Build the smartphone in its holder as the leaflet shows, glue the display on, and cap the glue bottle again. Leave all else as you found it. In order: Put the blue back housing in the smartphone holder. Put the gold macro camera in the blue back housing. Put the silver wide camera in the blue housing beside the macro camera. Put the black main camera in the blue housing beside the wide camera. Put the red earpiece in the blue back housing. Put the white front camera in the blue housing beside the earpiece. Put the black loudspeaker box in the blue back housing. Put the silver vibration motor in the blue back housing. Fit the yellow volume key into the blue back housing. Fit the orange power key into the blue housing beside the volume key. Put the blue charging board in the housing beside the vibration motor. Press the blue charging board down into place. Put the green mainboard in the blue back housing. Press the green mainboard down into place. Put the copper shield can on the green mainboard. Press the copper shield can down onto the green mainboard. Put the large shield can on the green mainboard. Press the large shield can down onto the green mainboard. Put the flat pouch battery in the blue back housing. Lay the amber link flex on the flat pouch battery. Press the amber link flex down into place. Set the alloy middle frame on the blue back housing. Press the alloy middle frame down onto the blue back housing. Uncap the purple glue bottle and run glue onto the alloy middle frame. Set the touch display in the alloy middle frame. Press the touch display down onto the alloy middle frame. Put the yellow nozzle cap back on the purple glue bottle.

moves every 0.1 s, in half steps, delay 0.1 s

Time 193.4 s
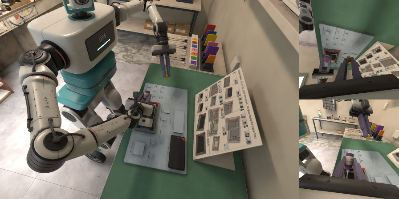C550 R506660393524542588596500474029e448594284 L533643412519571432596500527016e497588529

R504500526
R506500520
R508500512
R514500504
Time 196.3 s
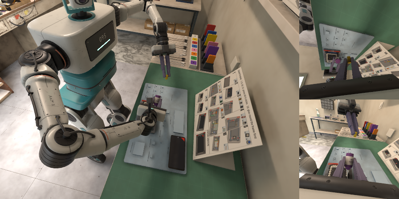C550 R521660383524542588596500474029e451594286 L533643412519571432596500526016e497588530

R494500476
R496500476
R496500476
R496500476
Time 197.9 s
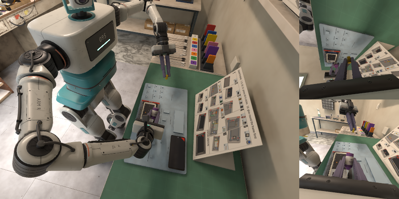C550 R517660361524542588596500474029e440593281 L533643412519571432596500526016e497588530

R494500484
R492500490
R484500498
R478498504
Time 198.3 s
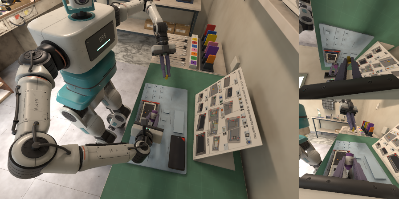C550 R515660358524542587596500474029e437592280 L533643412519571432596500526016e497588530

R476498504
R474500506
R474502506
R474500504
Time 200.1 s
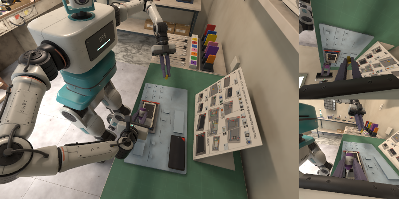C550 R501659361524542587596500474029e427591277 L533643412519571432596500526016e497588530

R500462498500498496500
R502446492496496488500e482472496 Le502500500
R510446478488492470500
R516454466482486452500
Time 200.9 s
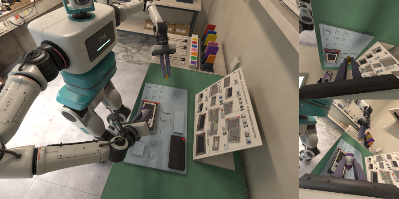C550 R506644350534543584583445494029e416587275 L533643412519571432596500526016e497588530

R522492448468480430500
R522496448464482432500
R522500450460482432500
R522502448458482432500
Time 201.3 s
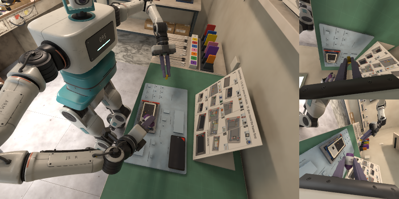C550 R512643337547542578535410527029e410591275 L533643412519571432596500526016e497588530

R522502448458482434500e490504500
R522504448456482434500
R522506450454482436500
R522512448450482438500
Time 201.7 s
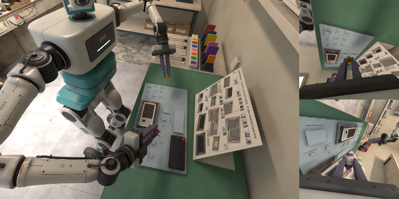C550 R517644326557540572485419557029e408592275 L533643412519571432596500526016e497588530

R522516448448482440500
R522516450446482442500
R522516450444484442500
R522522450446484446500
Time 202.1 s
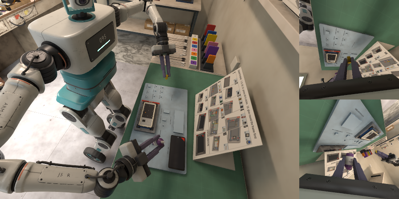C550 R522648315566539564447463576029e407595275 L533643412519571432596500526016e497588530

R518538458454486454500
R514552470466490466500
R506562482480496480500e516526504
R502562494e518524504
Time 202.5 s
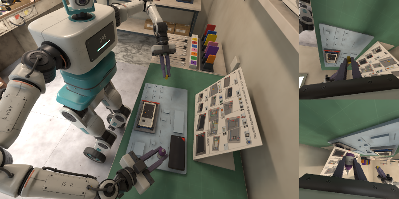C550 R525658308571536560436498577029e410601276 L533643412519571432596500526016e497588530

R500550500e514522504
R500534500e512514502
R500522500
R500516500
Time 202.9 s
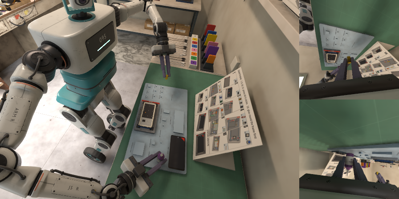C550 R525667308571536560436499577029e413605277 L533643412519571432596500526016e497588530

hold
R500502500
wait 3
R500502500500498500526
hold
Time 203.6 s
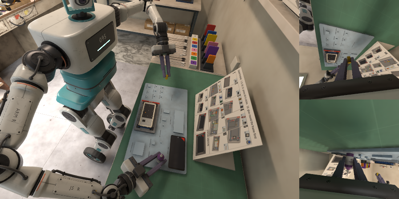C550 R525668308571536560436499577029e413605277 L533643412519571432596500526016e497588530

hold
hold
hold
hold
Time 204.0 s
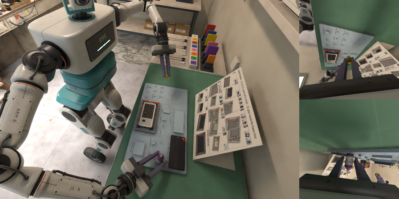C550 R525668307571536560435499576055e413605277 L533643412519571432596500526016e497588530

hold
hold
R500490500
R500478500
R500456500
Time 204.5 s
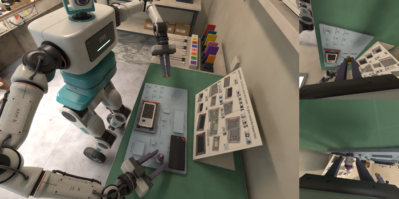C550 R525666308571536560435499576055e413604277 L533643412519571432596500526016e497588530

R502436502496498502500
R512432506482488510500
R522444512466478522500
R532468516450470530500
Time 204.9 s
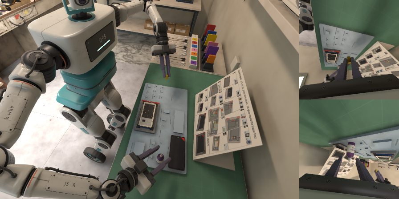C550 R527654309565546561431503572055e415596275 L533643412519571432596500527016e497588530

R538492516438464536500e616436509
R542502514434462540500
R542502512432462540528
R540502514432462540500
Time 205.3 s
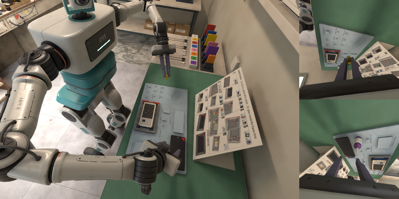C550 R535651312533584544412510547055e443582282 L533643412519571432596500527016e497588529

R538504516434464538500
R532524516446470532500
R524548512460476524500
R512568506478486512500
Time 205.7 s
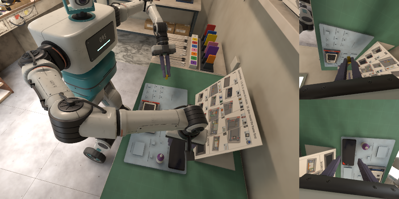C550 R543654315503600506402502521083e469577302 L533643413519571432596500527016e497588529

R504572504492494502500
R500558500
R500534502500500500500
R500516502
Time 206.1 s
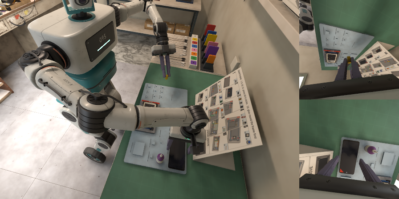C550 R544667316500600500401500516083e472582305 L533643412519571432596500526016e497588530

hold
R500500500
hold
hold
hold
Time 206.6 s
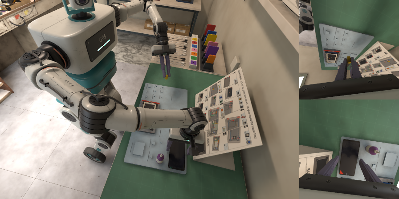C550 R544669316499600500401500516083e472583305 L533643412519571432596500527016e497588530

hold
R502510500
R502518502
R500518502
R500512500
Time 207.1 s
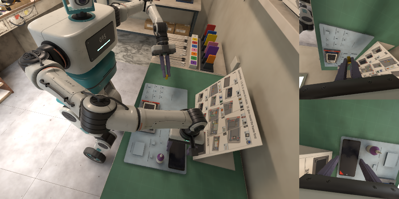C550 R544671316499600500401499516083e473584305 L533643412519571432596500527016e497588530

R500506498
hold
hold
R498500500500500500486
hold
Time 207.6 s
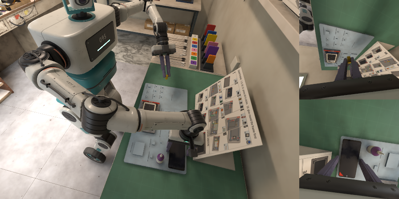C550 R544672316499600500401499516083e473585305 L533643412519571432596500526016e497588530

hold
hold
hold
hold
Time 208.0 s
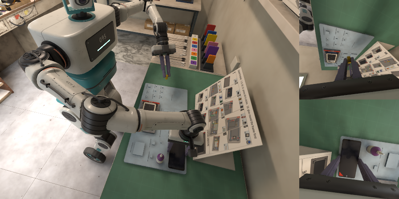C550 R544672316499600500401500516072e473585305 L533643412519571432596500526016e497588530

hold
R500500500500500500496
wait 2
R500492500
R500482500
R502460500e498474500
R500438500e496464498
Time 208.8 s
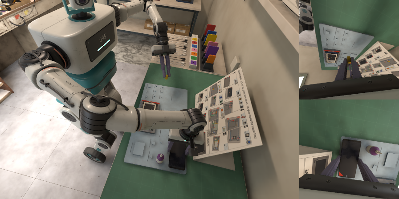C550 R544668316500600500401500516072e472582305 L533643412519571432596500526016e497588530

R498414502e492452498
R494402508
R478418532
R460448558
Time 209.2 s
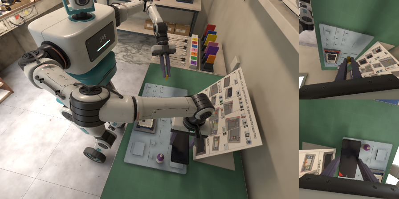C550 R542649319500600500401500516072e469571303 L533643412519571432596500526016e497588530

R445476578
R437494588
R433500592
R433500594
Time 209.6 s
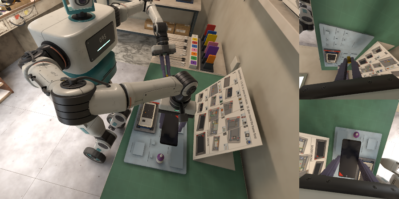C550 R528646337500600499401500516072e464565301 L533643412519571432596500526016e497588530

R433500594e498476508
R435504594e504476516
R437510590
R441520582
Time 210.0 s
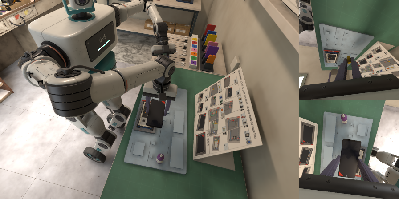C550 R514647357500600499401500516072e465560304 L533643413519571432596500526016e497588530

R462546556
R482574526
R494578508
R498566502
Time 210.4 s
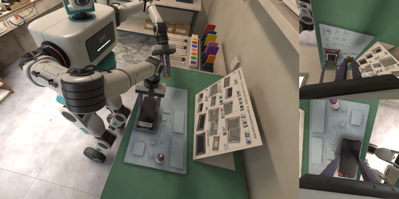C550 R508660364499600499401499516072e470566307 L533643412519571432596500526016e497588530

R502544500
R502526500
R500512500
hold
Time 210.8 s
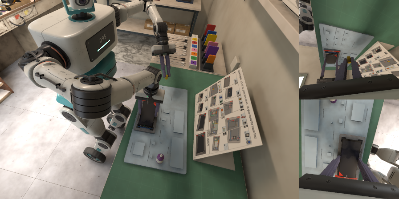C550 R508667365499600500401499516072e471570307 L533643412519571432596500526016e497588530

hold
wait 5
R502502502
hold
R500502500
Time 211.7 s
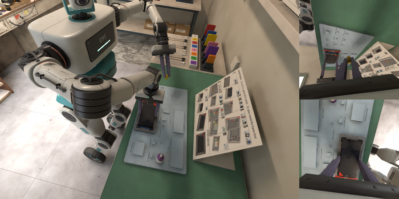C550 R508667365499600500401500516072e472570307 L533643412519571432596500527016e497588530

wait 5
R500500500500500500514
R500500500500500500503
hold
hold
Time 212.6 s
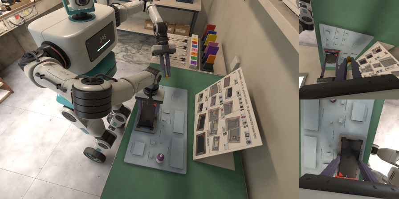C550 R508668365499600500401500516086e472570307 L533643412519571432596500526016e497588530

hold
hold
hold
hold
R500496500
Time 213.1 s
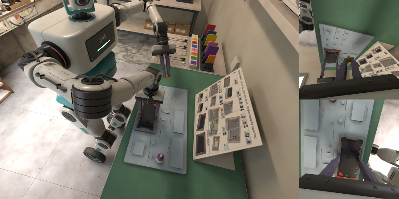C550 R508667365499600500401500516075e472570307 L533643412519571432596500526016e497588530

R500492500
hold
R500496500
R500498500500500500460e500492502
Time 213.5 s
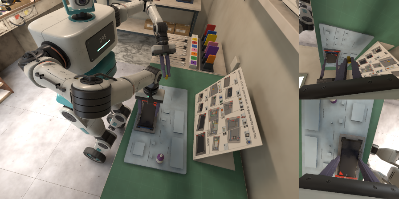C550 R508666365499600500401500516075e471569307 L533643412519571432596500526016e497588530

R500500500500500500460
R500500502500500500460
R500500500500500500460
R500500500500500500460
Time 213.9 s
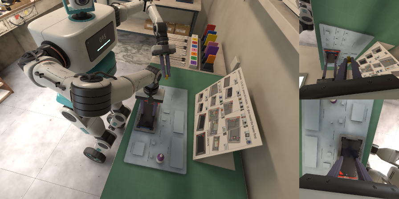C550 R508666365499600500401500516035e471568307 L533643412519571432596500527016e497588530

R500500500500500500465
hold
hold
hold
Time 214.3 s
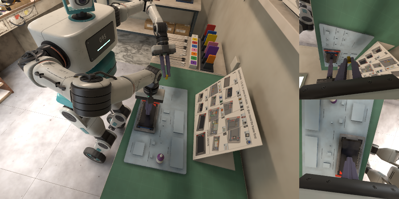C550 R508666365499600500401500516000e471568307 L533643412519571432596500526016e497588530

R500504500
R498506500
R500508500
R500506500
R500506500
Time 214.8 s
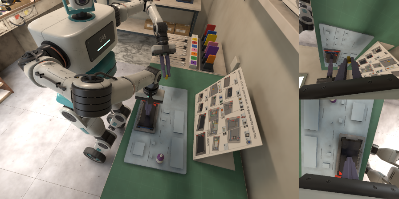C550 R508667365499600500401500516000e472569307 L533643412519571432596500526016e497588530

R500506500
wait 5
R500508500
R500510500
hold
hold
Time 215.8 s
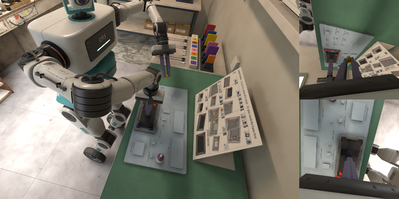C550 R508668365500600500401500516000e472569307 L533643413519571432596500526016e497588530

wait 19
R498502498 L500500482500502500500
R498492498 L496500458500504500500
R498474490504502498500 L492500430500508500500
R498458478512506492540 L489500408500510500500
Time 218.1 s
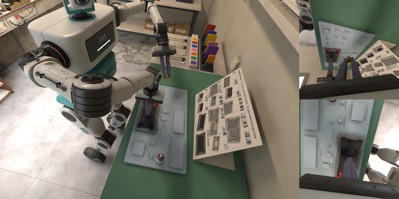C550 R508666365500600500401500516000e470568306 L533643406517571431597500524016e505588523

R494466448524516486540 L487500396500512500500e579498411
R491482420536522478540e365516387 L487500392500512500500e569496402
R487492408544524474540e333532389 L489500392500512498500e563498400
R487494408544526474522 L489500396500512498500
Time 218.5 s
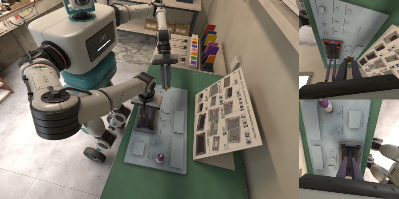C550 R507660351514597521405507529039e443571284 L530643383510571431599501515016e521588502

R487494406546528474500 L489498396498514500500
R485496402548528474500 L487500392498514500500
R487496398548528472500 L487500390498512498500e525498392
R487496398548528472500 L487500392498512500500
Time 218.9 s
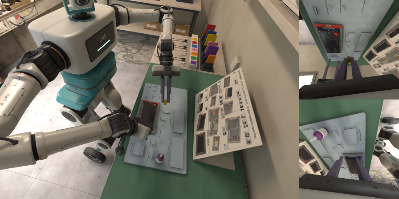C550 R504659330538579548415510552050e406586275 L528643359503571430600500504016e529589479

R491496400546528472500 L489498398500512500500
R497496406542526474500 L491498404500512500500
R507502416538524476500 L491500404498510498500
R532510434530520480500 L491500398498512498500
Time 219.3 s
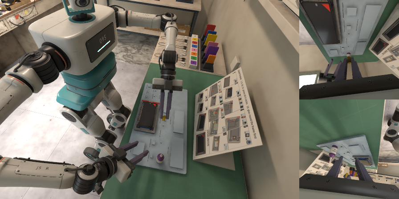C550 R503658309562550560429504571050e394591277 L525643337496571430600501495016e530590456

R552518458520512486500 L491500392498512500500
R560520480510506492500e560530494 L491502394498512500500
R554520496504504496500e546528498 L491502404498510498500
R538516502e532522500 L493510428498508498500
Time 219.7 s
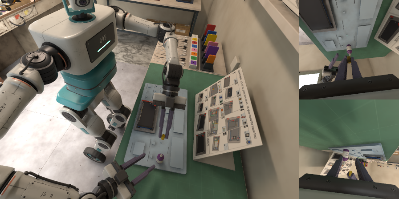C550 R512662301571537560435500576050e404595276 L523643316490571430599501486016e525593438

R526506502e520512500 L496518450
R510504500 L500520472
L500516488500500500500
hold
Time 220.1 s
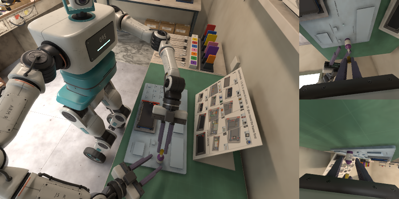C550 R518664301572536560436500577050e409598276 L522646304488571430598500483016e518597425

R500500502 L502502500
L502500500
hold
hold
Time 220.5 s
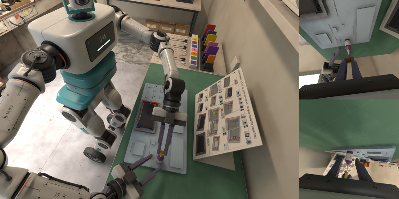C550 R518664301572536560436500577050e409598276 L522647304487571431598500482016e518597424

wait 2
R510504508
R520510516
R524512520
R526514520
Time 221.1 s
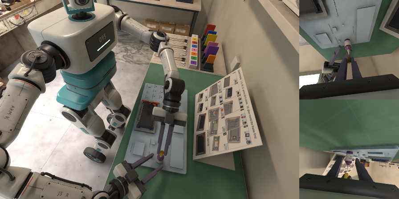C550 R521665304571536560436500577050e412599276 L522647304487571431598500482016e518597424

R524512518
R518510514
R510504508
hold
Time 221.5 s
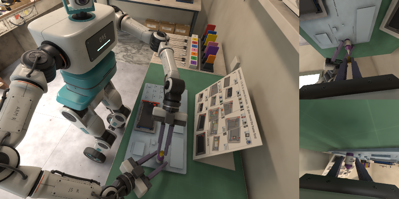C550 R525668307571536560436500577050e415601276 L522647304487571431598500482016e518597424

hold
R500500500500500500478
hold
hold
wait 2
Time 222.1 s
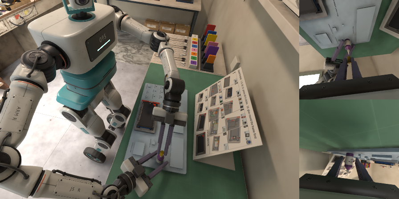C550 R525668308572536560436500577033e415601276 L522647304487571431598500482016e518597424

hold
R500500500500500500497
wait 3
L504502506494500500500
L506506512488500502500
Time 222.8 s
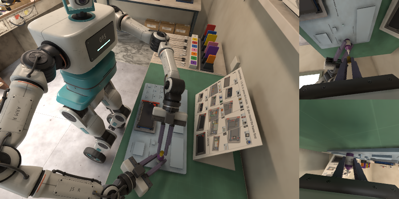C550 R525668308572536560436500577029e415601276 L522647304488570429598500482016e518597426

R500500500 L504514510484500504500
L500518504484502504500
L500518502484502504500
L500518502486500504500
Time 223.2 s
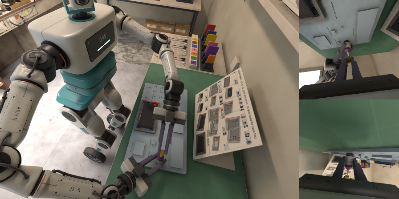C550 R525668308572536560436500577029e415601276 L523650305486562423598500482016e520603431

L500514502
L500510500498500500500
L500508500
L500506500
